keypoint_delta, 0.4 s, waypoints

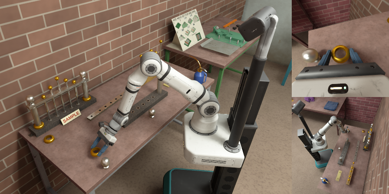R -263 1035 925, -59 65 -47, -62 0 78, 61. Base. Camera 1864, 1 58 81, 100 -1 0

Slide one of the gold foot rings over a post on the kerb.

R556374584463500529498500528 B500500500
